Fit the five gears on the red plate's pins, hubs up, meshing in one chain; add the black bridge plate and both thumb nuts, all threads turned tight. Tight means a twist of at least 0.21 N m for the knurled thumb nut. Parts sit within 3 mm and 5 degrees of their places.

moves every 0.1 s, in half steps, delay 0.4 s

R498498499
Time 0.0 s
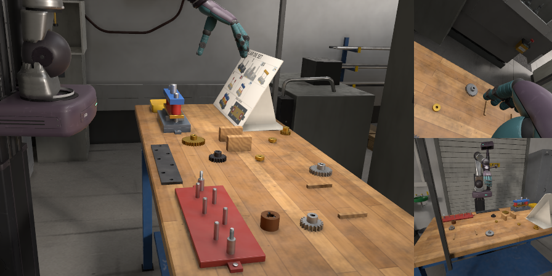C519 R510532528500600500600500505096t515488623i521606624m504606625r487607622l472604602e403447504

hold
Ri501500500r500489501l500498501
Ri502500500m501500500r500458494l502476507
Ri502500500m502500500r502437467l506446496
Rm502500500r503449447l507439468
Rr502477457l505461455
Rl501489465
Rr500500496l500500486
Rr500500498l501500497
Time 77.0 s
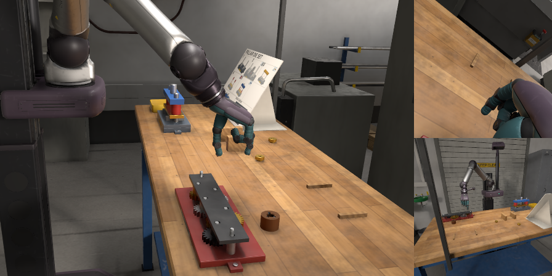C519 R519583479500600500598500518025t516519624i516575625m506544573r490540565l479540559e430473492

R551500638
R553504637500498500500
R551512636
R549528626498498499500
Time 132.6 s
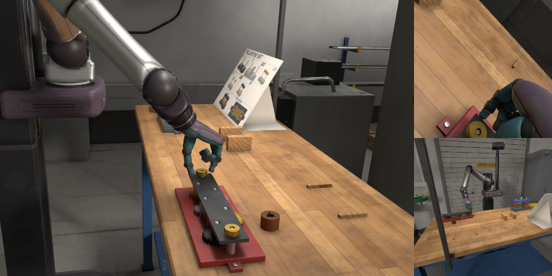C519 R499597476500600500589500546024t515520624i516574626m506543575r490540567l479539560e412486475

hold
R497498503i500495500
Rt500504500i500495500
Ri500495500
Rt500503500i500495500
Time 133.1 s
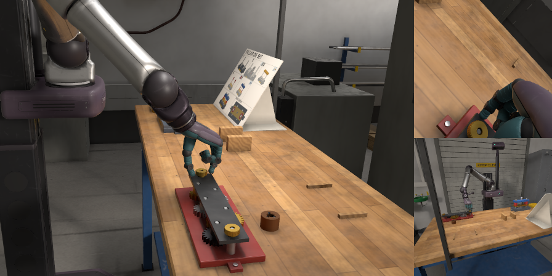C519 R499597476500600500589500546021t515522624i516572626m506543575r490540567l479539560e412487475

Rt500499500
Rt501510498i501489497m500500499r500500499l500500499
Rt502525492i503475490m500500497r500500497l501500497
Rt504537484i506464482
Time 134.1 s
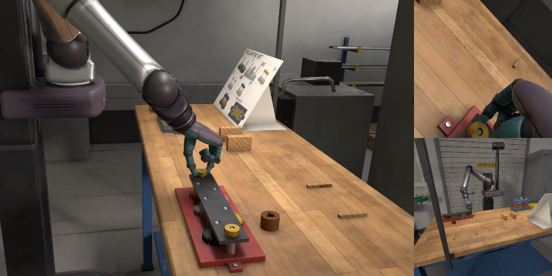C519 R499597477500600500589500547010t514528624i516564625m506544571r490540563l479540556e412487475

R499498502500534500500t507537483m500500497r500501497l500501498
R500498500500536500500
R500498500498536499500t510537483m500500497
R500498500498536499500
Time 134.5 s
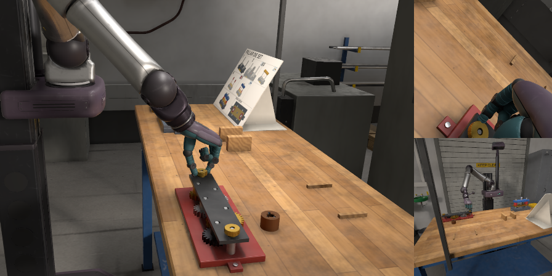C519 R499597477500600500592500538010t512528624i517564625m506544567r491540559l479539554e412485476

R498498499498534499500t513537483i505465482m500501498r499501499l500501499
R500498497499526502500
R500498497499520502500
R501498496499514502500t514537483r500502499
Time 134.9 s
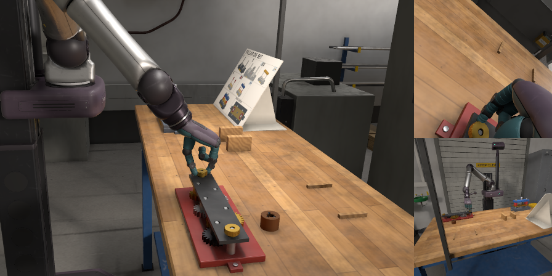C519 R499597477501600500598499518010t509529623i517563625m506544564r491541557l479540552e413481479

R500498494498514499500
R500498494498512499500
R498498496498514499500t515538482
R500498494500514500500
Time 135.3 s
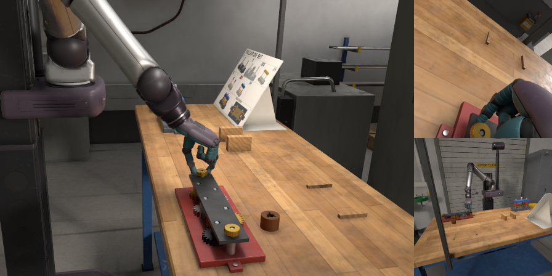C519 R499597477500600500600500504010t509529623i517563625m506545563r490542556l478541551e415479481

R500498494500514500500
R499500502500498500500
hold
Rt515538482i505466483
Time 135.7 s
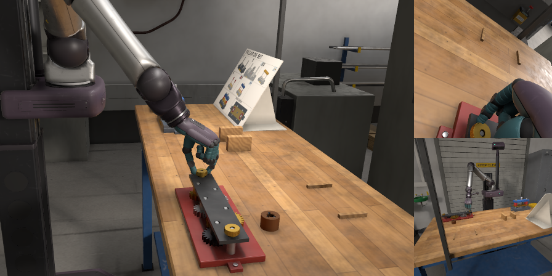C519 R499597477501600500600499498010t510529624i517562625m506545563r490543556l478541551e415478482

R498498499
hold
Rt509526491i503477491
Rt491485506i501500500
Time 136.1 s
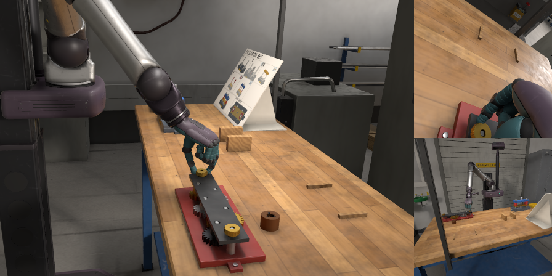C519 R499597478501600500600499497010t512529624i517563625m506545563r490543556l478541551e415478482

R487496494t489471511i500509502
R490494496t489471509i499510501
R492486493t488470507i499512501m500500501r500499501l500500501
R492468493t486461504i499516500m500499506r500498504l500500503
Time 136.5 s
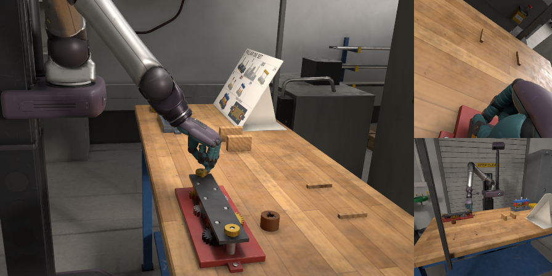C519 R500597478501600500600499497000t527555614i518555623m506545562r490543556l478541551e416478482

R494438495t488466501i499513501l500499503
R492402501t497487500i499508500m500500506r500499506l501498505
R479382500t502502500m500500506r500499505l500499503
R454388494t504509501i499501500m500500505r500499504l500500503
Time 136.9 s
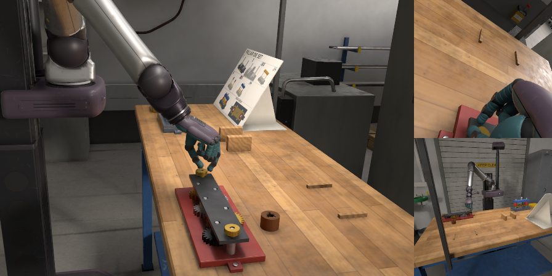C519 R499596478501600500600499497006t522535622i517566625m506545563r490543556l478541551e415477483

R433408489499498502500r500500502l500500502
R425444485m500500502r500500502
R434472487r500500502e455478533
R458492493l500500501e477490517
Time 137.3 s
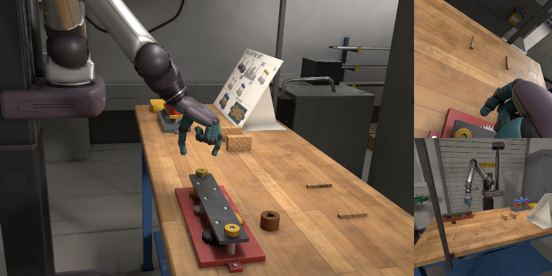C519 R497579477501600500600499497037t513509624i516579625m506544572r490540563l478540556e408464496

hold
hold
hold
Rl501499501
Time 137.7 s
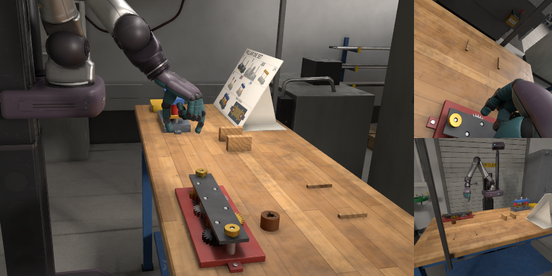C519 R485570474500600499600500498033t515514625i515580626m506544574r490540566l478540558e399459503

hold
hold
hold
hold
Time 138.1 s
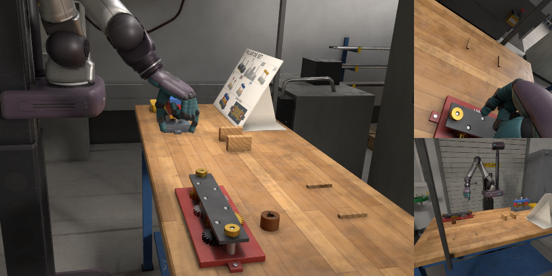C519 R484570474500600500600500498033t515514625i515580626m506544574r490540566l478540559e399459503

hold
hold
hold
hold
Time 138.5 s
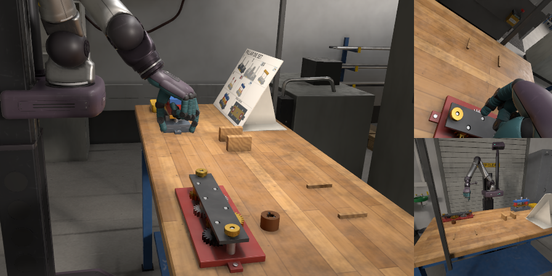C519 R484570474500600500600500498033t515514625i515580626m506544574r490540566l479539560e399459503

hold
hold
hold
hold
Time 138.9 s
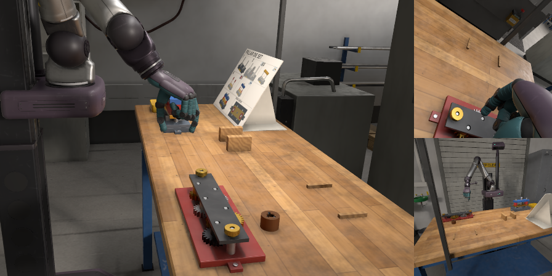C519 R484570474500600500600500498033t515514625i515580626m506544574r490540566l479539560e399459503

done
